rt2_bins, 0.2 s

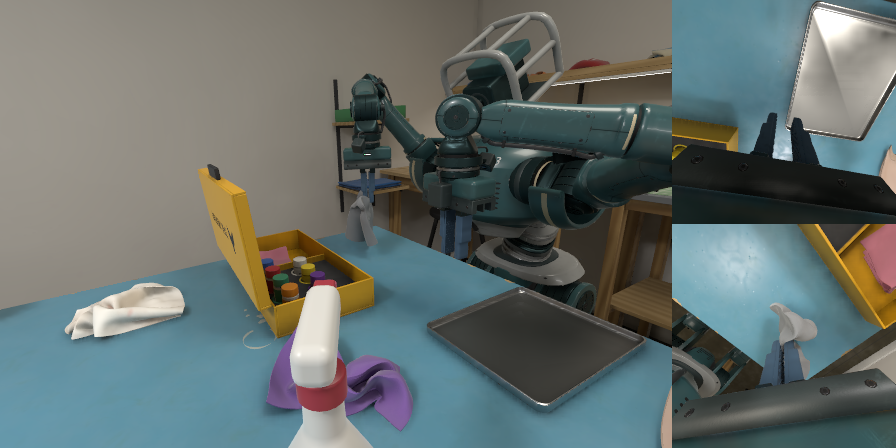R 380 -71 149, 0 0 -100, 88 -47 0, 4. L 401 252 123, 0 0 -100, -1 100 0, 20. Base. Camera 792 668 338, -38 -88 -29, -91 41 -6

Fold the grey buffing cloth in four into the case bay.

0 130 125 128 128 128 99 245 128 128 128 128 128 128 208 128 128 128
